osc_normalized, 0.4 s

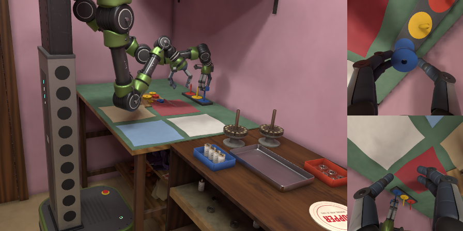R 485 -115 983, 20 2 -98, -77 62 -15, 49, tips 0 -34 145, 12 33 146, -12 33 146. L 760 49 904, 0 0 -100, 87 49 0, 48, tips 0 32 145, 12 -32 147, -12 -33 147. Base. Camera -405 -1582 1445, 47 81 -35, 87 -48 6

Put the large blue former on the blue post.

[0.000, 0.000, 0.000, 0.000, 0.000, 0.000, 0.21, 0.000, 0.000, 0.000, 0.000, 0.000, 0.000, 0.000, 0.000, 0.000, 0.002, -0.004, -0.044, 0.000, 0.000, 0.000, 0.48, 0.000, 0.000, 0.000, 0.000, 0.000, 0.000, 0.000, 0.000, 0.000, 0.000, 0.000, 0.000]
